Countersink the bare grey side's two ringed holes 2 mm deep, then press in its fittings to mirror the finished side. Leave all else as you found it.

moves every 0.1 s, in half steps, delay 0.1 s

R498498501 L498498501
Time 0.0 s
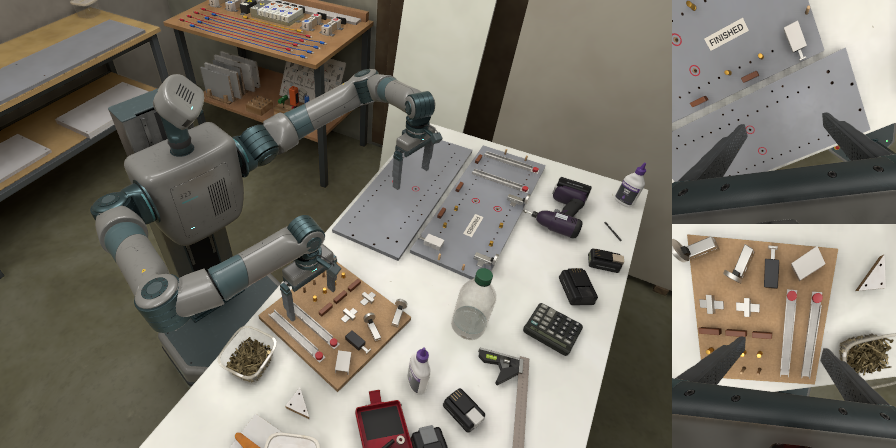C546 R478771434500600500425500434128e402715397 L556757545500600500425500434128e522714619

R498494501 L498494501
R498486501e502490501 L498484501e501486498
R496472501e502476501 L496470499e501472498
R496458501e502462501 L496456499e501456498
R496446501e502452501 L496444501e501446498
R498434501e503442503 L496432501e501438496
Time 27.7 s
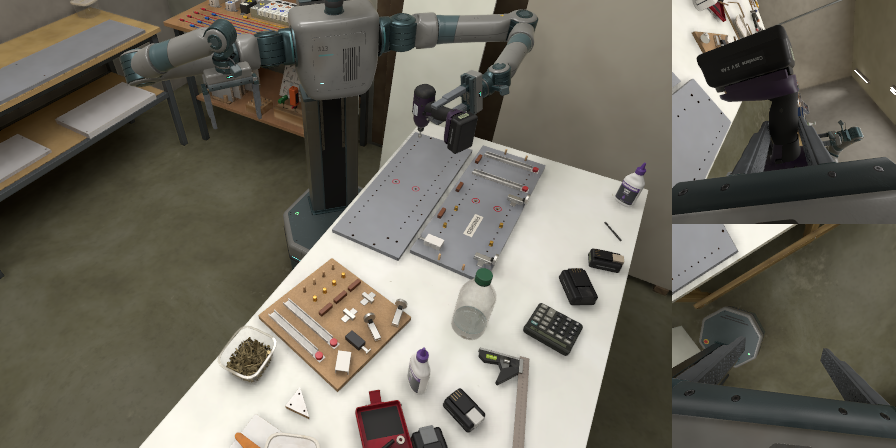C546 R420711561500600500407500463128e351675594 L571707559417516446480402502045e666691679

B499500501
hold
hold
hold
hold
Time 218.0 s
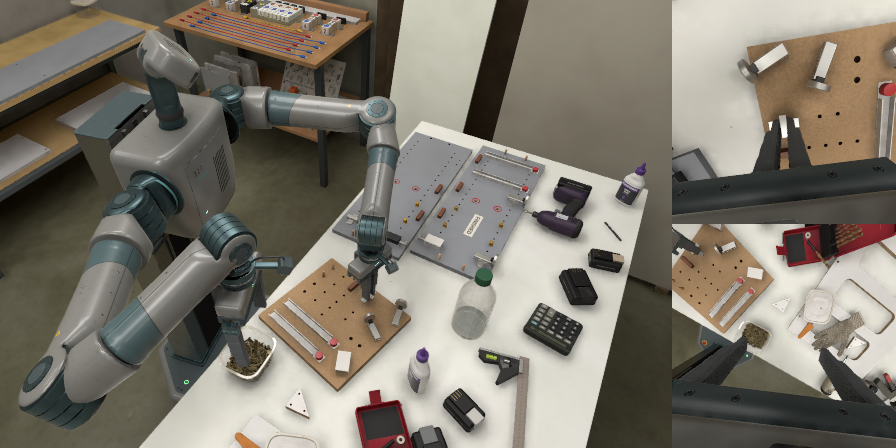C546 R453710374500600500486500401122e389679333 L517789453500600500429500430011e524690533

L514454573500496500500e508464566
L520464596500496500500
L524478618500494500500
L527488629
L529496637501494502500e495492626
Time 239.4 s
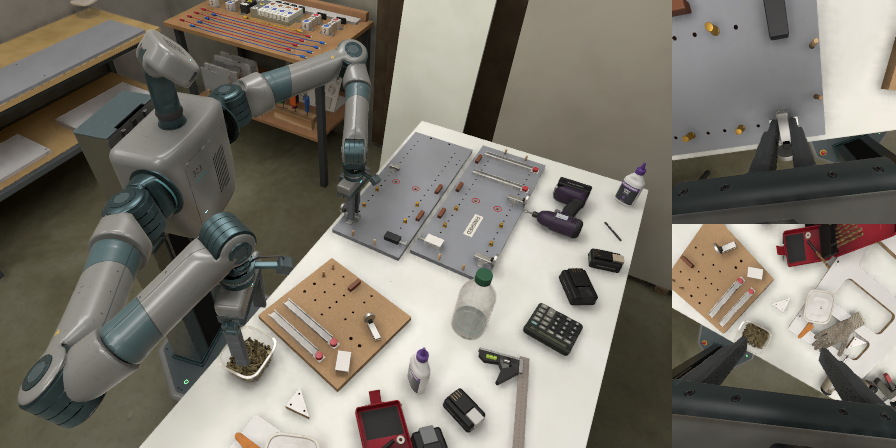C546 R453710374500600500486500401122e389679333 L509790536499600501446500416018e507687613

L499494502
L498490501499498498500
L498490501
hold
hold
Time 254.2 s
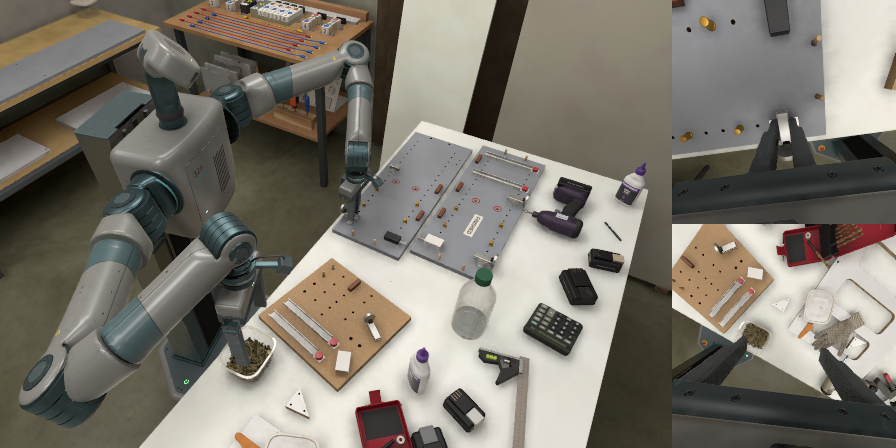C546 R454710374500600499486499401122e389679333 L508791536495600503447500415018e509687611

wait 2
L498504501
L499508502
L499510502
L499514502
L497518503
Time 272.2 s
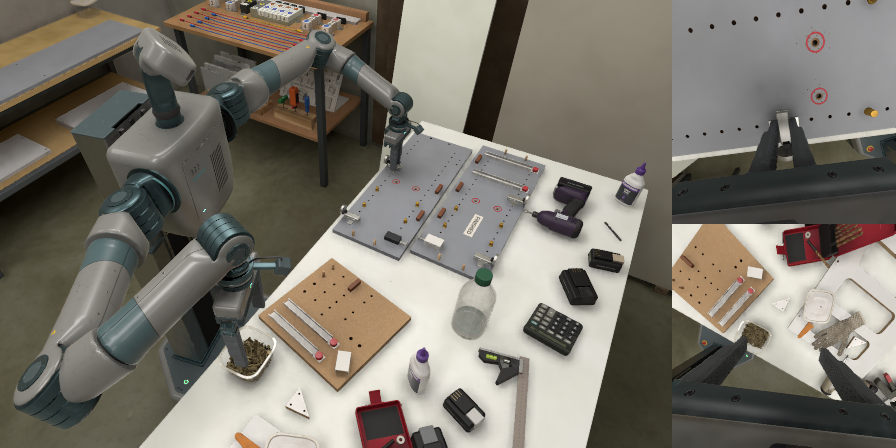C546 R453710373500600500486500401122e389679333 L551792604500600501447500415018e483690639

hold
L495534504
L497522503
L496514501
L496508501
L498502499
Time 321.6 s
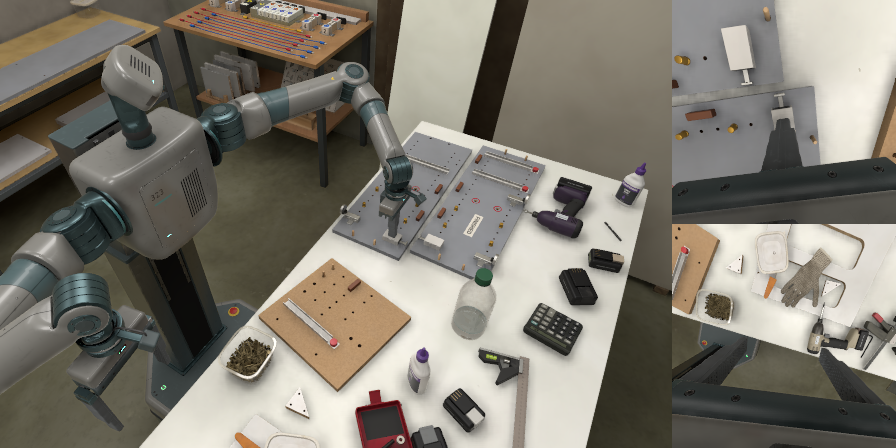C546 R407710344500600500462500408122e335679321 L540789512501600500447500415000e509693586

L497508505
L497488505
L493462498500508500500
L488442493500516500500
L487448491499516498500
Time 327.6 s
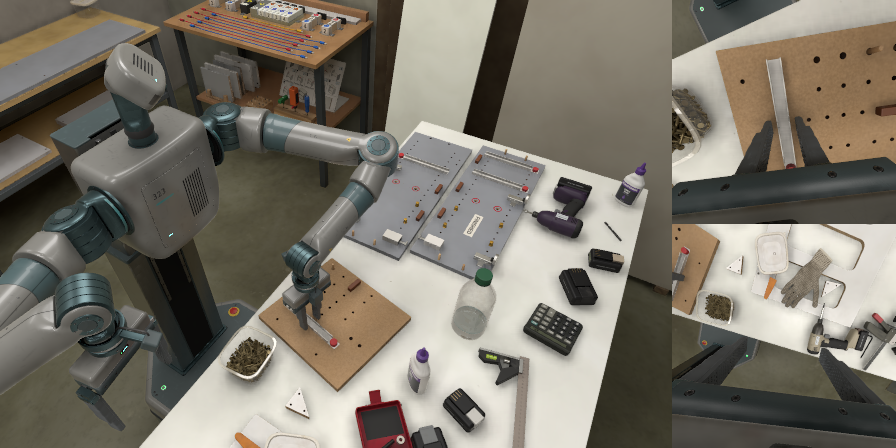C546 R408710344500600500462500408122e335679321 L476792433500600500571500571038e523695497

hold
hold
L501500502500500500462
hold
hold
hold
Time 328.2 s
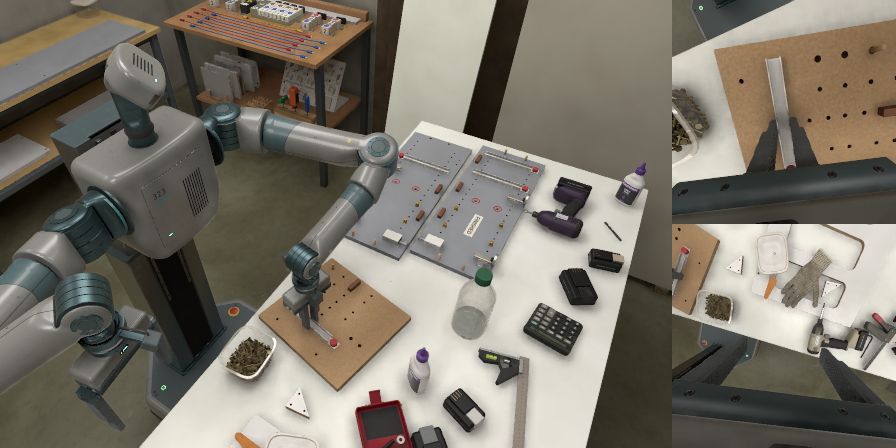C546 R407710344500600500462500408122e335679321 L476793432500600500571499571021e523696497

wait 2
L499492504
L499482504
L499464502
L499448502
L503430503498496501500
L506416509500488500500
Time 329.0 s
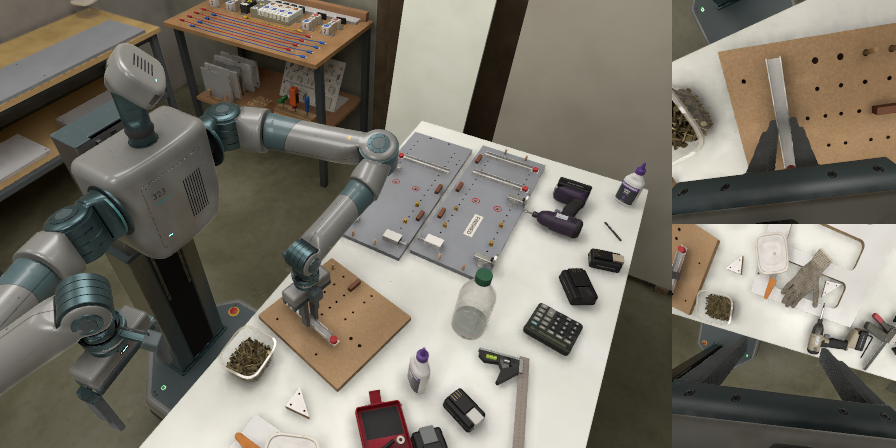C546 R408710344500600500462500408122e335679321 L476788433500600500571499571021e523693497

L517404518500474500500
L524396527500460500500e506428544
L537392538500444500500
L548394547500434500500
L559408558501426502500
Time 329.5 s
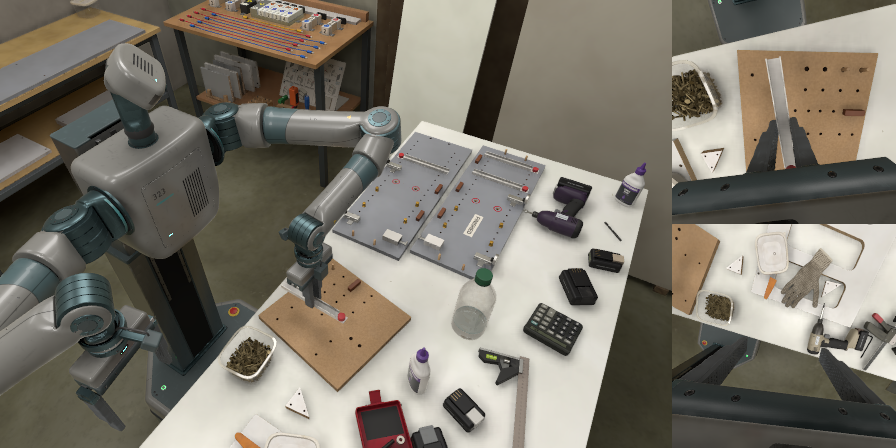C546 R408710344500600500462500408122e335679321 L480768436500600500554500584021e524679505

L570428568501424502500
L581454577500422500500e502474613
L592474585500422500500e497484619
L597488592502422499500
L600494595502422499500
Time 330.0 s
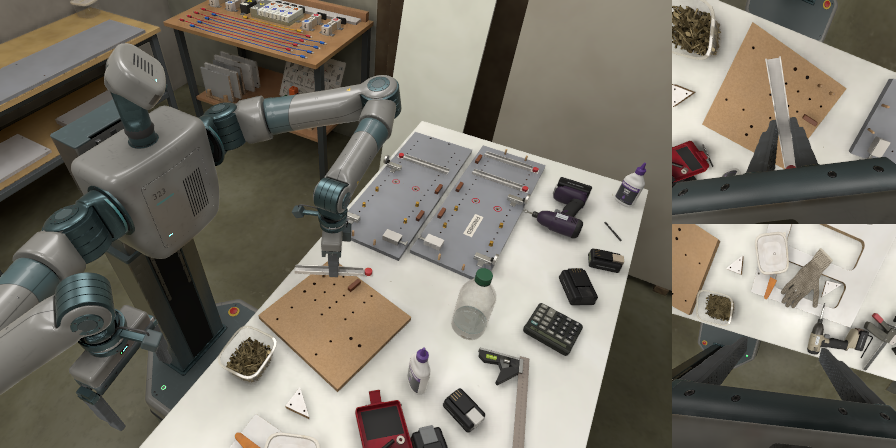C546 R408710344500600500462500408122e335679321 L497754452500600500495500600021e525671534

L601498597502422499500
L603498596499422498500
L603498596499422498500e477512606
L603498596501422498500e475510598
L601498597502422499500e474508586
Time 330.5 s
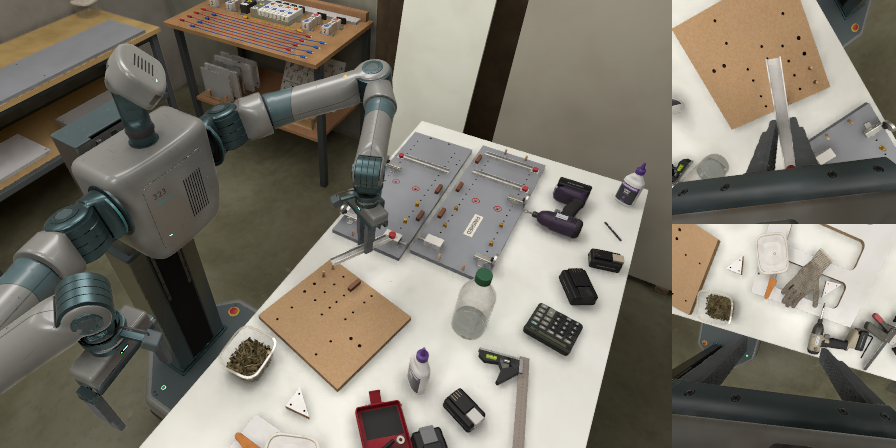C546 R408710344500600500462500408122e335679321 L517754470499600499446500584021e522674554

L601500597502422499500
L600498595502422499500
L602498594501422498500
L602498594501422498500
L602498594499422498500e480512543
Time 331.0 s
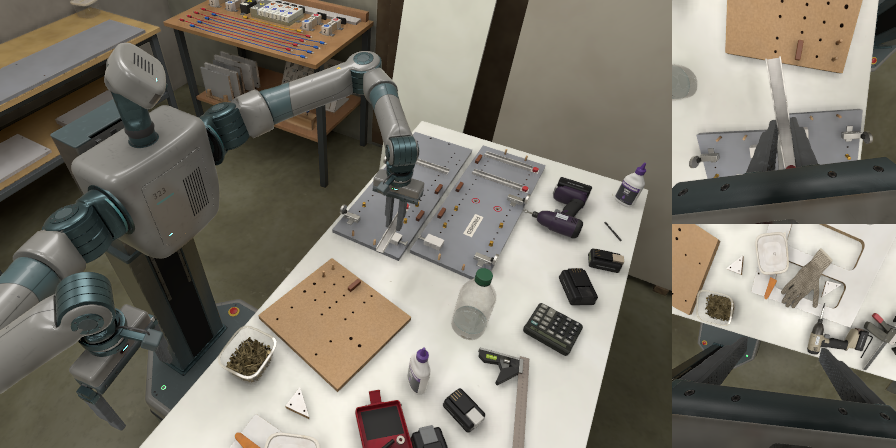C546 R408710344500600500462500408122e334679321 L541754492499600500406499535021e515677574

L600498595500422500500e482504534
L601498597502422499500
L600498595501422498500
L600496595501422498500
L597498592501424498500
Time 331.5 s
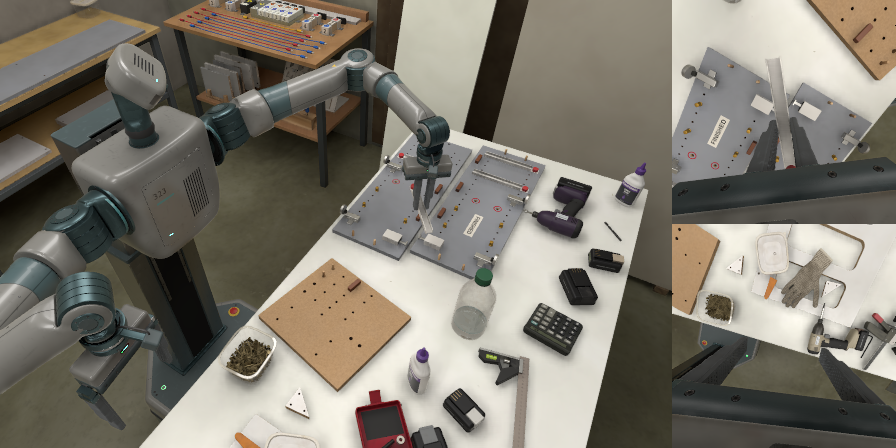C546 R408710344500600500462499408122e335679321 L561754510499600500401499484021e512678579

L594498588501428498500e504500493
L583498575501438498500
L566496561501448498500
L542496538501468498500
hold
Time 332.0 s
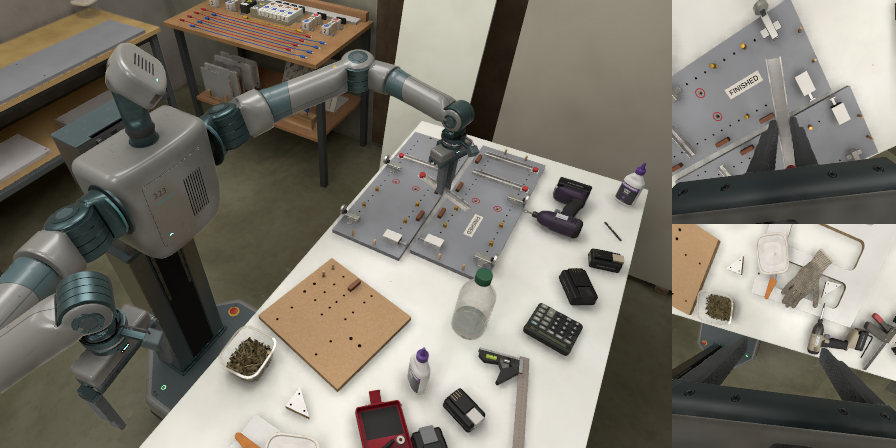C546 R408710345500600499462499408122e335679321 L580754528499600500421499438021e512679579

L504496505500496500500
L498496501500498500500
hold
hold
hold
hold
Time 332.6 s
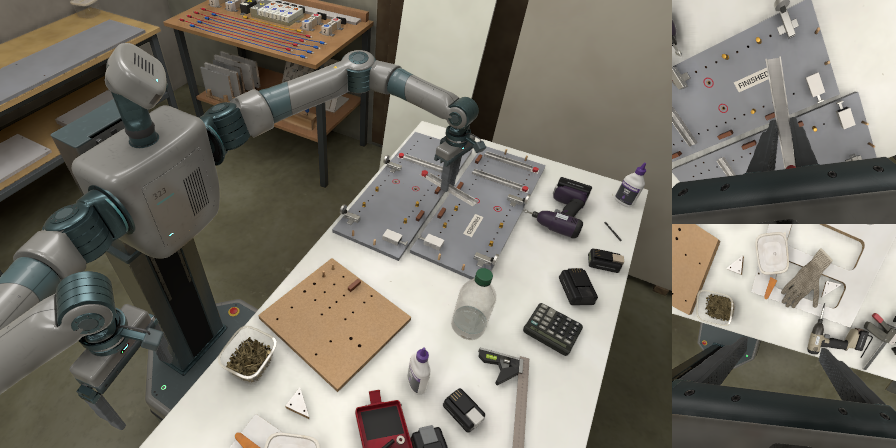C546 R408710345500600499462499408122e335679321 L583754530500600500426500432021e513679579

hold
L495498497
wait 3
L498496501
hold
hold
B500503502
B501512507
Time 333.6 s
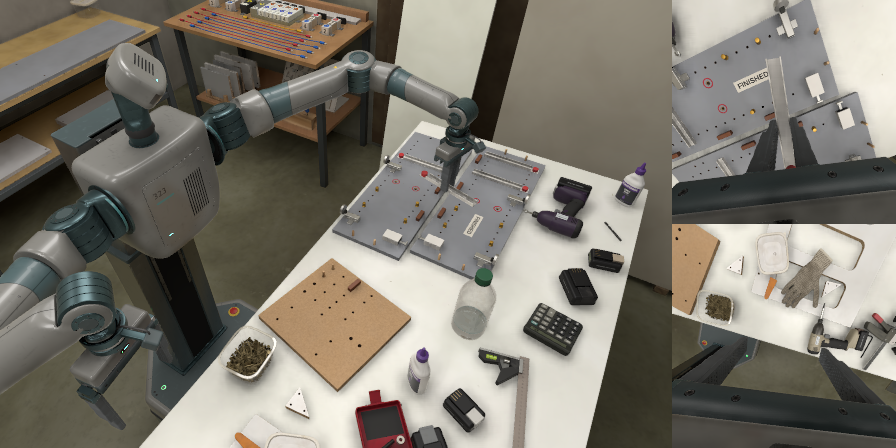C546 R408710345500600499462499408122e335679321 L582754530500600500426500433021e513679579

B503524515
B504537523
B505548529
B505556534
B506560537
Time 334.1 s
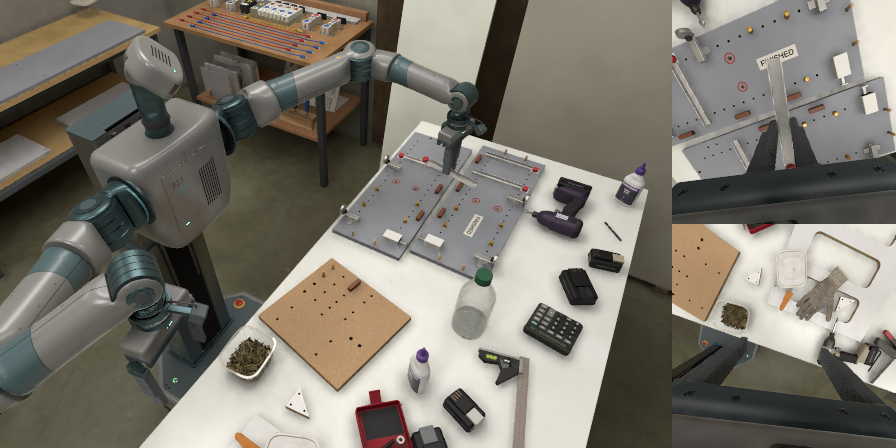C546 R430710362500600500469500405122e364679335 L590754560500600500432500427021e517680608

B506562538
B505561538
B504557536
B505551533
B504542527
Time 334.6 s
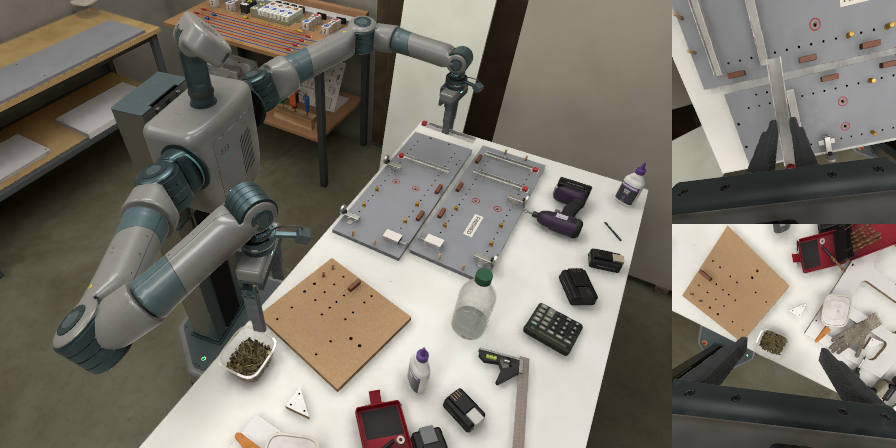C546 R463710395500600499481499402122e396679357 L596754613500600500442500419021e517679646

B503532520
B502520512
hold
hold
hold
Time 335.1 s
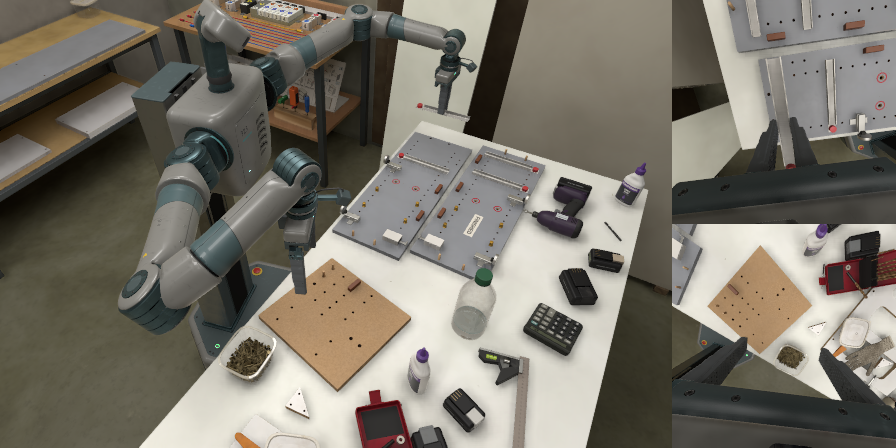C546 R478710414500600499488499401122e414679371 L597754639500600499447499415021e516679667

hold
hold
hold
hold
hold
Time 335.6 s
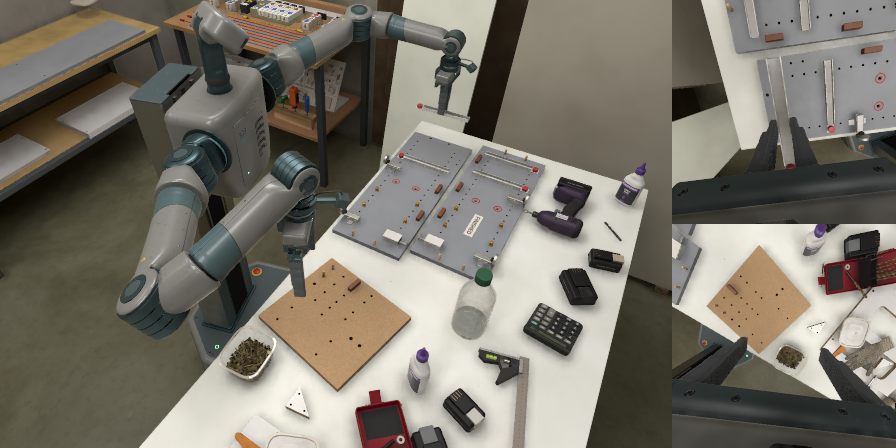C546 R478710413500600499488499401122e414679370 L596754638500600500447500415021e516679667

hold
hold
hold
hold
L498508501
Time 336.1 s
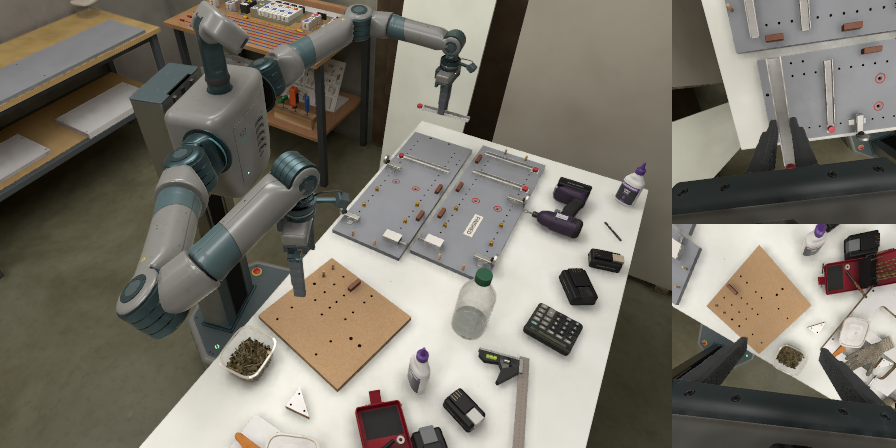C546 R478710413500600499488499401122e414679370 L596754638500600500447500415021e516679666

L496522499
L496546499
L496570499
L496596499
L494612500e512538491
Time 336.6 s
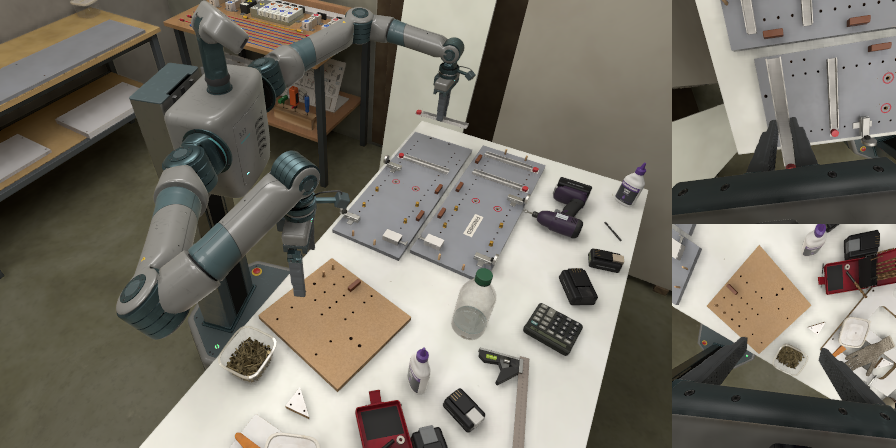C546 R478710413500600499488499401122e414679370 L596763638500600500447500415021e516682666

L494614500e513538488
L493604498e515534486
L495582497
L496560499
L496532501
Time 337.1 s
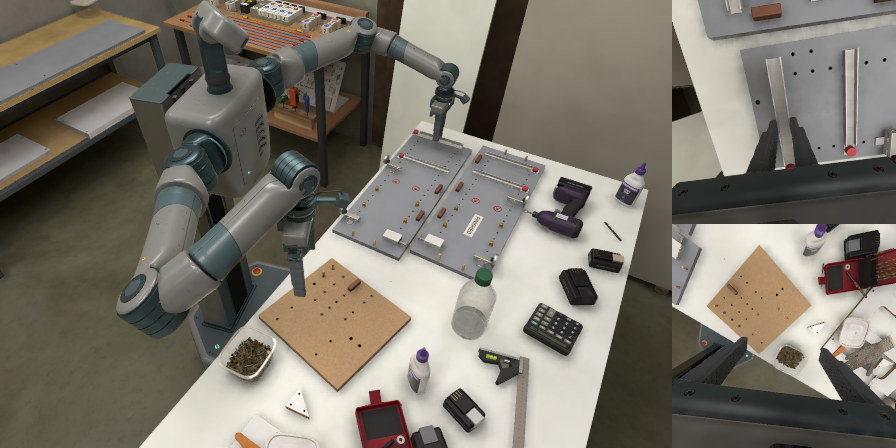C546 R478710413500600499488499401122e414679370 L595785638500600500447500415021e519690664

L496514501
hold
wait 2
L499502498
L499506498
L499510498
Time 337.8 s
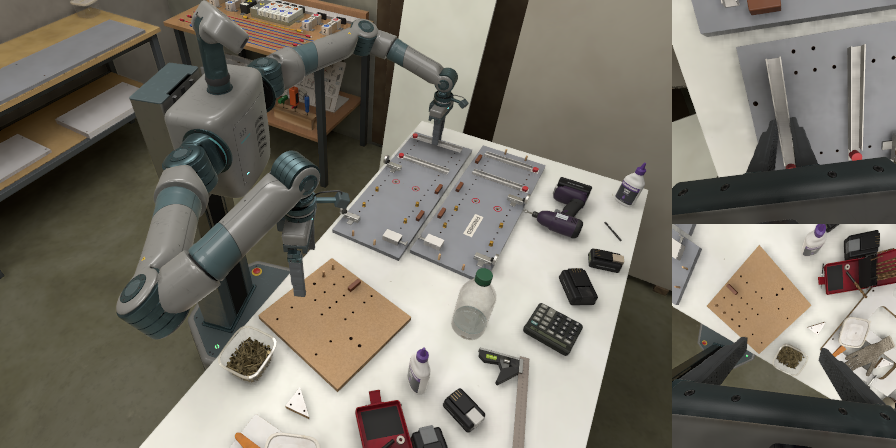C546 R478710413500600499488499401122e414679370 L595789638500600500447500415021e519692664

L498510501
L498508501
L498506499
L498508499
L498512499
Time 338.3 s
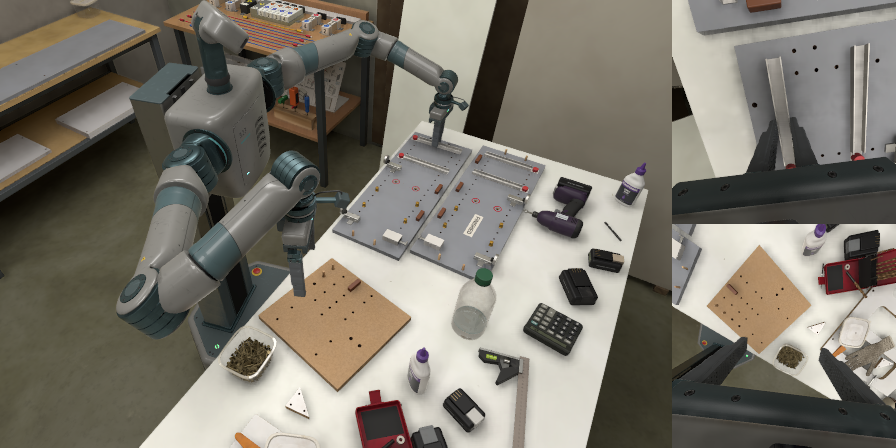C546 R478710413500600499488499401122e414679370 L595791638499600500447500415021e520693663

L498516501
L498518501
hold
L496512501
hold
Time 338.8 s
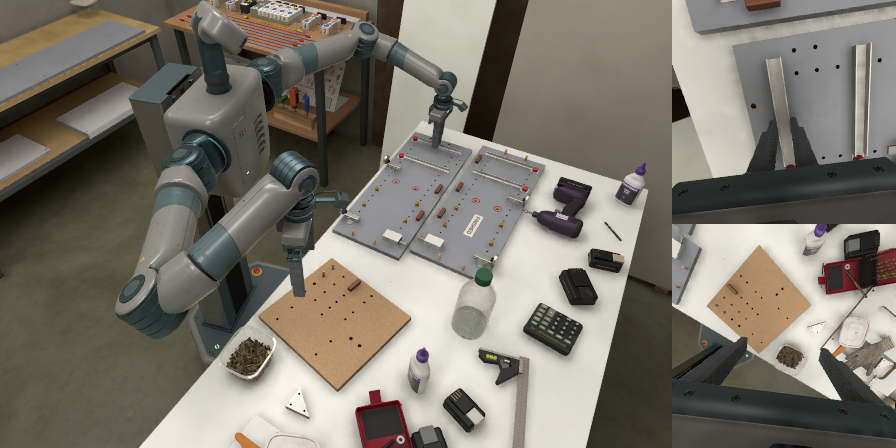C546 R478710413500600499488499401122e414679370 L595792638500600500447500415021e520694663

hold
L496506501500500500500
hold
L498508501
L498514501
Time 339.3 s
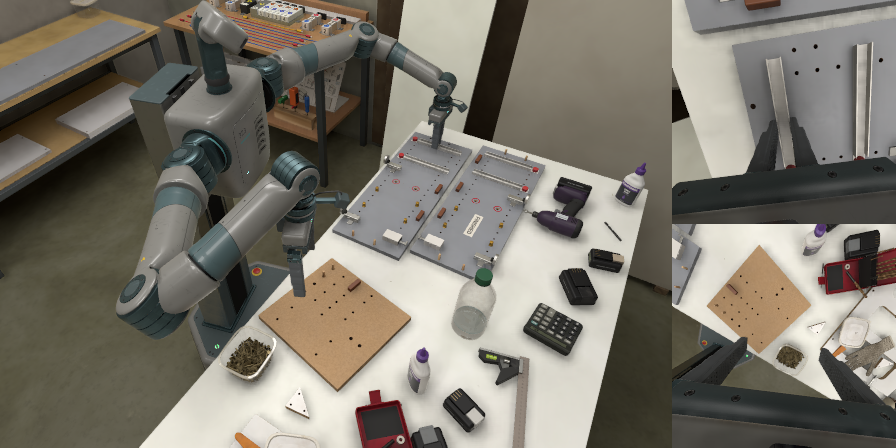C546 R478710413500600499488499401122e414679370 L595793638501600500447500415021e520694663

L498524501
L499534502
L497532503
L498522501
L498514501
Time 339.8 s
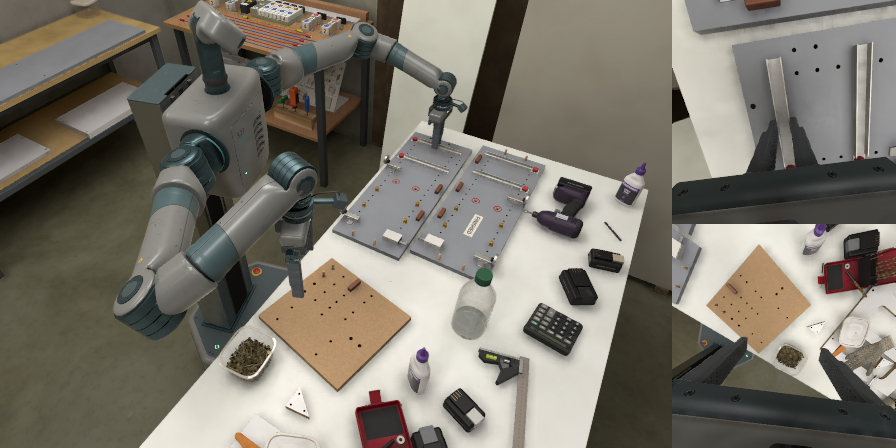C546 R477710412500600500488500401122e414679370 L595793638501600500447500415021e520694662

L498508501
L498506501
L498504501
hold
hold
L498504499500500500510
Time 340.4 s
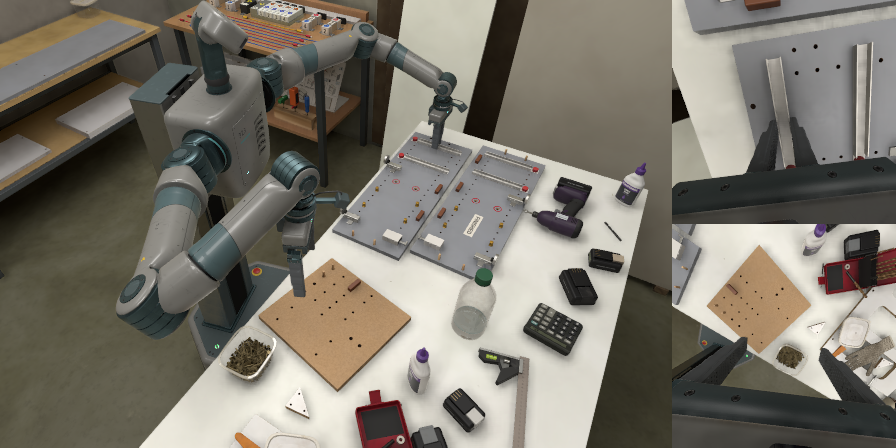C546 R478710413500600499488499401122e414679370 L595793637501600500447500415021e520694663

L498504499500500500508
hold
L498498501
hold
hold
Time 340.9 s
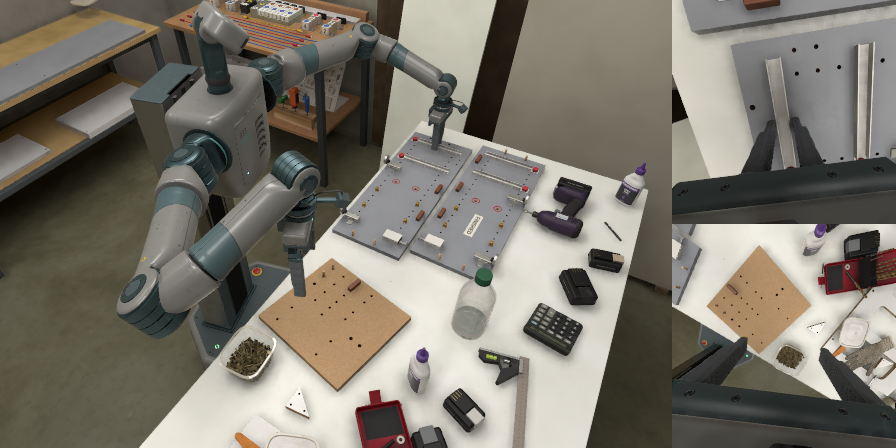C546 R478710413500600499488499401122e414679370 L596794637500600500447500415029e520694663

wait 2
L498490499
L498480499
L491472505
L482470511
L465478522e476486527
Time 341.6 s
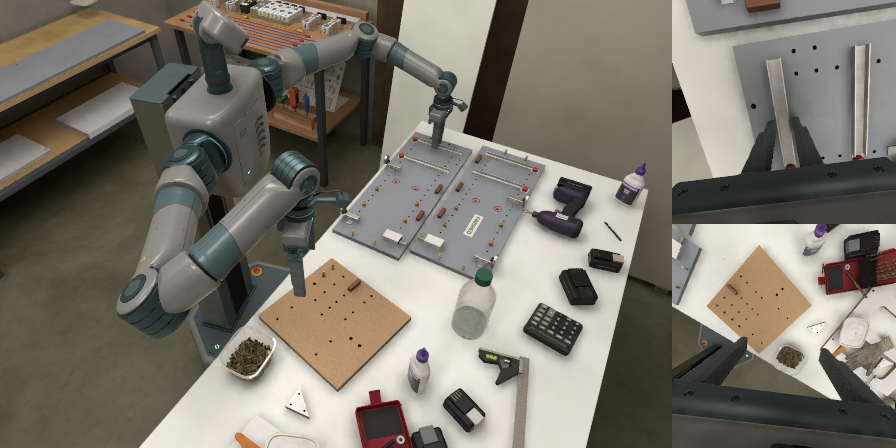C546 R478710413500600499488499401122e414679370 L595791638501600500447500415029e518693665

L448486531e465486539
L440494537
L441496535
L459498524
hold
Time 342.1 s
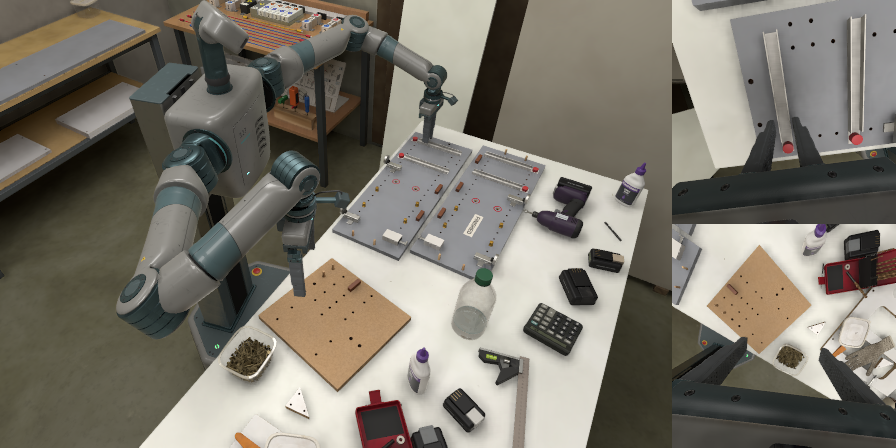C546 R478710413500600499488499401122e414679370 L586789644501600500447500415029e510691672

hold
hold
hold
hold
L496500501500500500482
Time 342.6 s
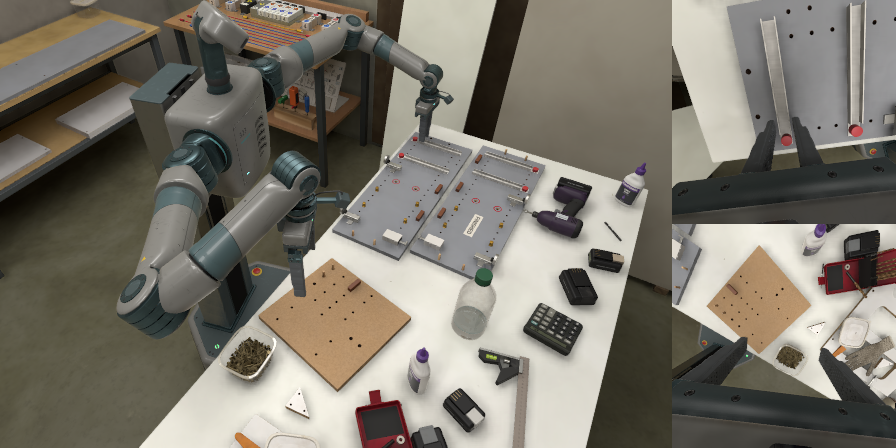C546 R478710413500600499488499401122e414679370 L583789645501600500447500415029e508691674

hold
L498504501
L498506501
L498510499
L498514501
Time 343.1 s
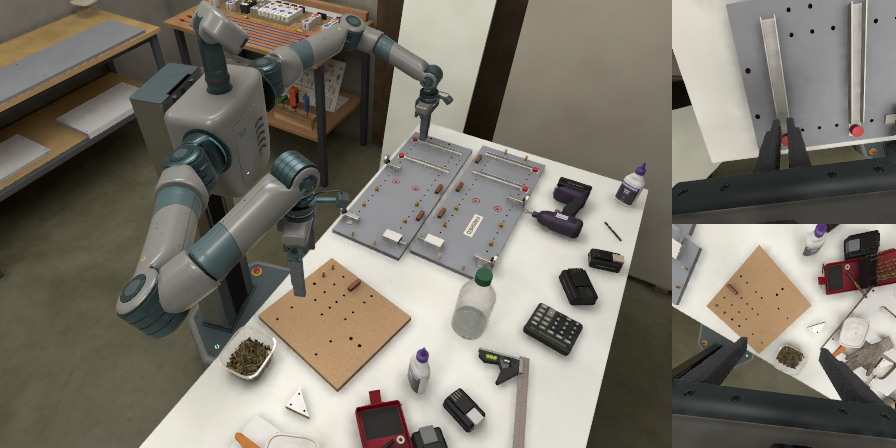C546 R478710413500600499488499401122e414679370 L583790645500600500447500415011e509691674

L496520501
L497522503
L497526503
L497534503
L495540504
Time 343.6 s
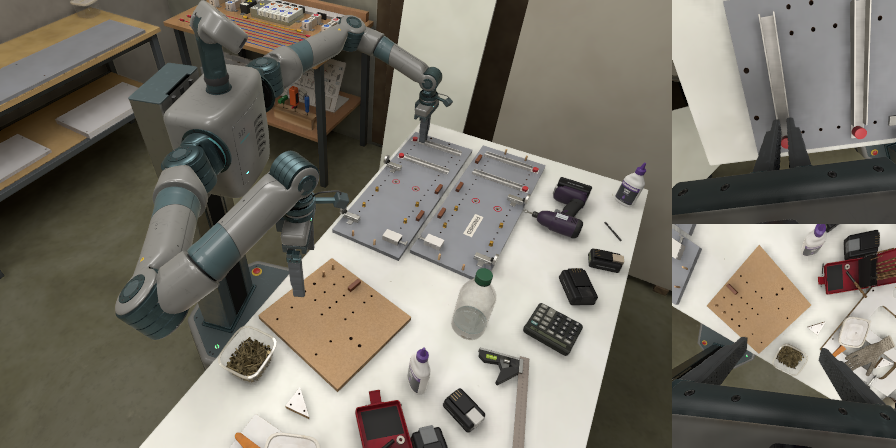C546 R477710413500600500488500401122e414679370 L583791645501600500447500415011e509692674

L495546505
hold
L495546505
hold
hold
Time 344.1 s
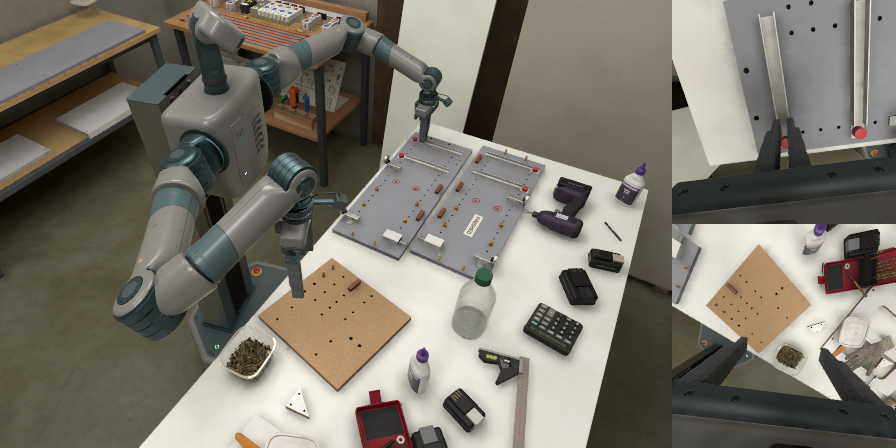C546 R477710412500600500488500401122e414679370 L583791645501600500447500415011e510693673

L495540505
L495530505
L495512505
L495490504
L490462494
L486438485
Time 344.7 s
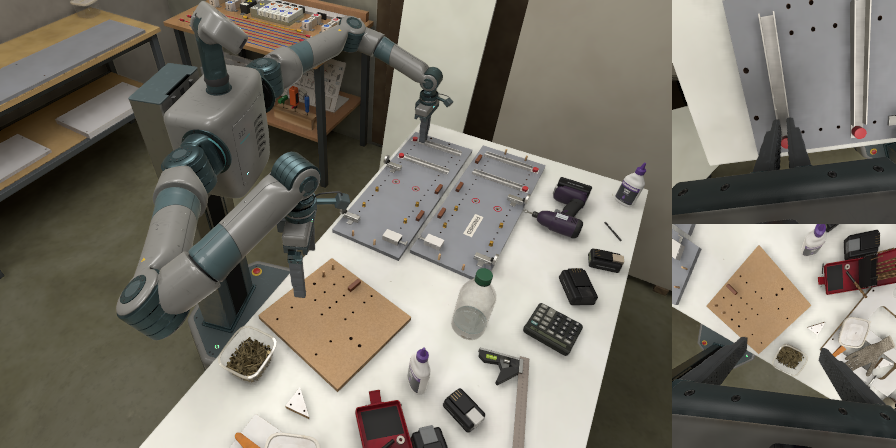C546 R478710413500600500488499401122e414679370 L583791645500600500447500415011e509693673

L486440485
L489464491
hold
hold
hold
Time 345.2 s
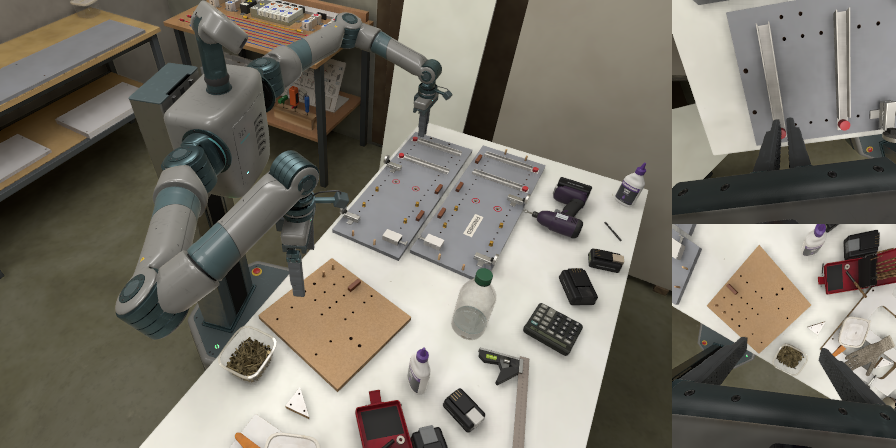C546 R478710413500600499488499401122e414679370 L581783643501600500447500415011e506690676

hold
hold
L482478474500502500513e499488498
L466460445e500484500
L450456414500504500500e498480501
